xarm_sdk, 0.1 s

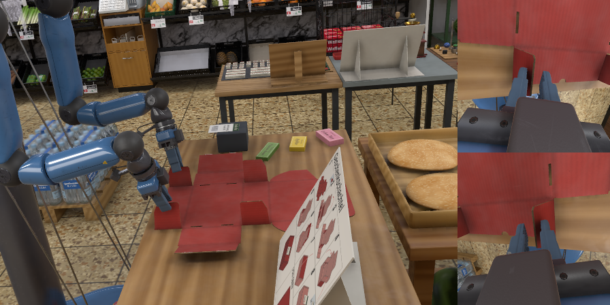R 412 -147 878, 22 32 -92, 7 -95 -31, 22. L 412 73 878, 21 -32 -92, -7 -95 32, 22. Base. Camera 722 -1316 1538, -9 91 -41, 99 6 -10
right.set_servo_cartesian([412.5, -146.9, 877.5, -161.5, -13.2, 0.0])
right.set_gripper_position(202)
left.set_servo_cartesian([412.5, 72.7, 877.9, 161.1, -13.0, 0.2])
left.set_gripper_position(196)
base.move(0.0, 0.0, 0.0)

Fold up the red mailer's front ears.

right.set_servo_cartesian([412.8, -110.8, 860.2, -161.0, -13.1, -0.1])
right.set_gripper_position(200)
left.set_servo_cartesian([413.4, 36.7, 860.6, 160.7, -13.0, 0.2])
left.set_gripper_position(195)
